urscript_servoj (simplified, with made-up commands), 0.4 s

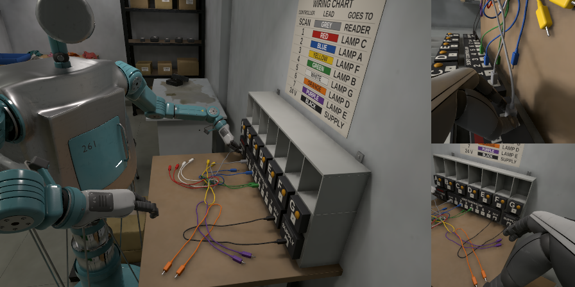R joints 69 83 -64 129 111 -46 10, 361 -200 296, -24 47 -85, 82 57 8, 96, tips 15 -12 123, 21 106 124, 4 106 125. L joints -13 47 29 74 -78 53 52, 394 602 59, 60 34 -72, -50 87 -1, 3, tips 18 -34 124, 16 -60 126, 7 -45 63. Torso joints 356. Base. Camera 683 -537 692, -30 84 -46, 93 36 3
right: servoj([1.2045, 1.4438, -1.1244, 2.2462, 1.9411, -0.7973, 0.1794])
right: rq_move(0)
right: set_thumb([0.015, -0.012, 0.123])
right: set_index([0.021, 0.106, 0.124])
right: set_middle([0.004, 0.106, 0.125])
left: servoj([-0.2346, 0.8215, 0.5038, 1.2854, -1.3699, 0.9283, 0.9011])
left: rq_move(246)
left: set_thumb([0.018, -0.034, 0.124])
left: set_index([0.016, -0.060, 0.126])
left: set_middle([0.007, -0.045, 0.063])
set_torso([0.356])
set_base([0.000, 0.000, 0.0000])

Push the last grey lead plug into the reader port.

left: servoj([-0.2666, 0.8102, 0.5225, 1.3265, -1.3761, 0.9021, 0.9141])
left: rq_move(242)
left: set_thumb([0.018, -0.033, 0.124])
left: set_index([0.017, -0.061, 0.126])
set_base([0.000, 0.000, -0.0005])
